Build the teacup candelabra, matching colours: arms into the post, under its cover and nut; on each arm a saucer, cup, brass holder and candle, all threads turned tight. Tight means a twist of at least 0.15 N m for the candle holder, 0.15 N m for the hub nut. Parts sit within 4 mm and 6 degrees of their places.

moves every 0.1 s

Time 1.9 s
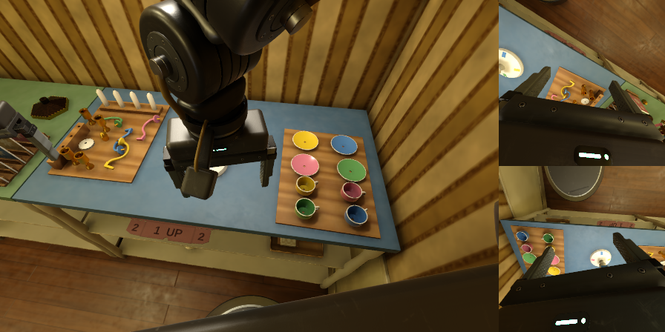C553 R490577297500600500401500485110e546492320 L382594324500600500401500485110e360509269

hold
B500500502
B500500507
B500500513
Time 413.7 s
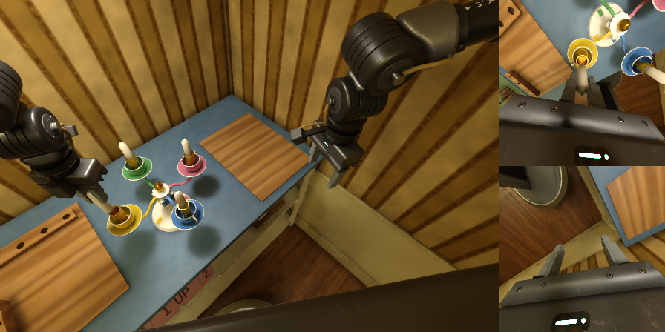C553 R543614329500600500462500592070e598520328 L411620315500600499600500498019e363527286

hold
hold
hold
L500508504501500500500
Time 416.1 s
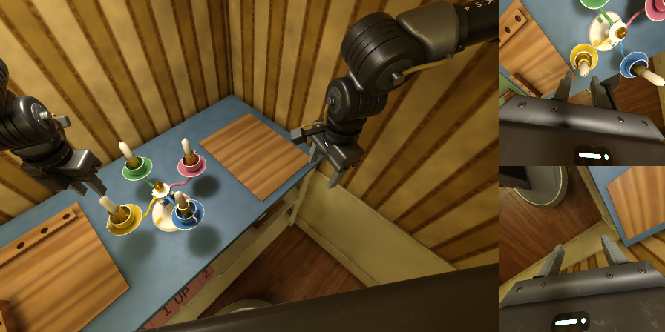C553 R543614329500600500462500592070e598520328 L408614318500600502600500498034e362525284

L457486512499500500500e485494477
L447496515e486499479
L444499517499500500500
L445500516
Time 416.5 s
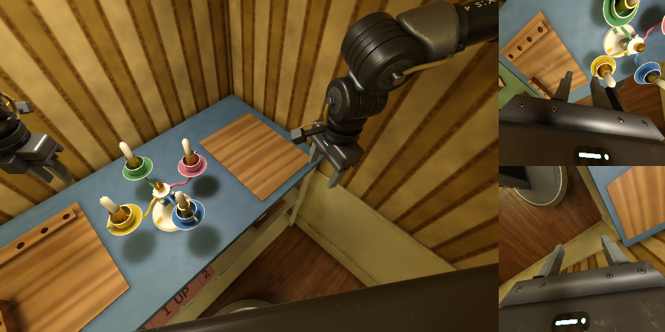C553 R543614329500600500462500592070e599520328 L387612324500600501600500498034e357524275

L446499516
L447499516
L448500515
L453501513499500501500
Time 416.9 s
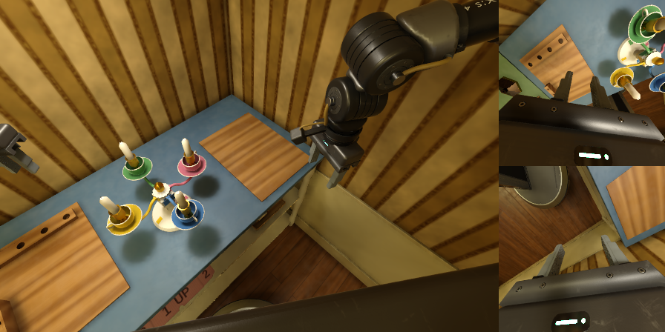C553 R543614329500600500462500592070e598520328 L364611331501600500600499498034e354526273

R500500500499500500500 L462501511
L479501507
R501500500
hold
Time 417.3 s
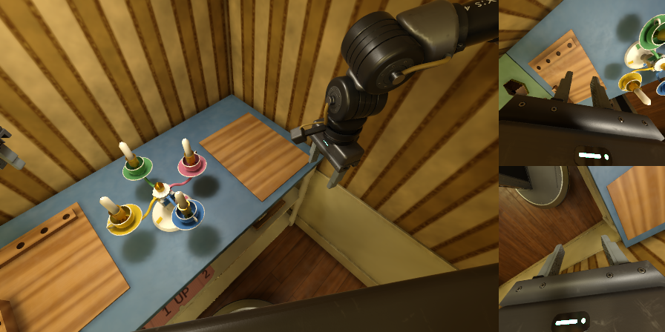C553 R543614329500600499462501592070e599520328 L356612333500600500600500498034e355527275

hold
hold
hold
hold
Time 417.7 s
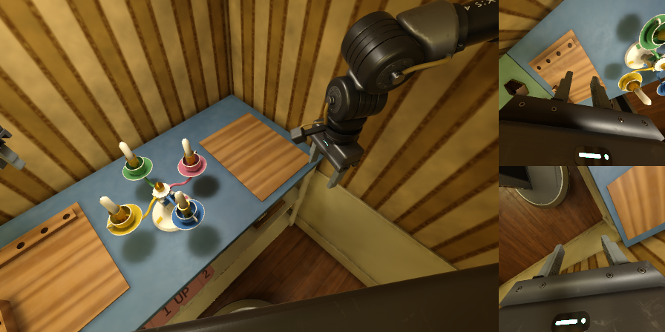C553 R543614329500600499462501592070e599520328 L356612333500600500600500498034e355527275

R500500500
hold
hold
hold
hold
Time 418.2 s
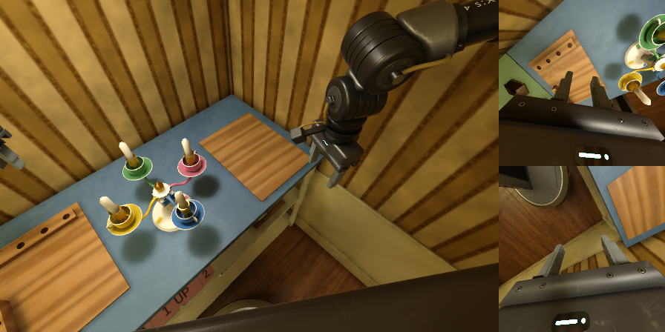C553 R543614329500600499462501592070e599520328 L356612333500600500600500498034e355527275

hold
hold
hold
hold
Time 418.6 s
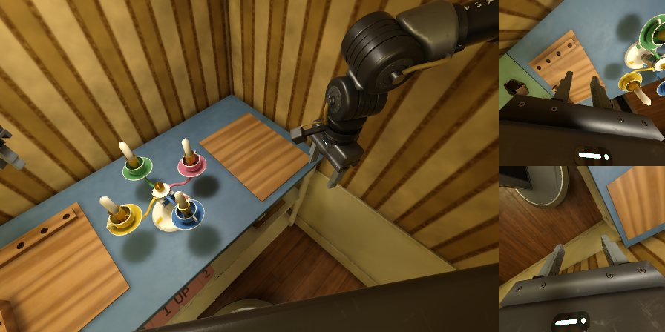C553 R543614329500600499462501592070e599520328 L356612333500600500600500498034e355527275

hold
hold
hold
hold
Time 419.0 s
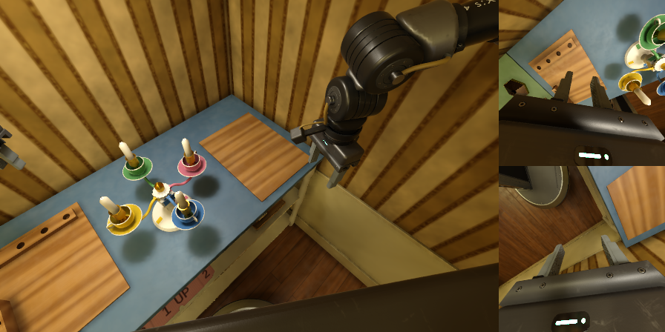C553 R543614329500600499462501592070e598520328 L356612333500600500600500498034e355527275

done
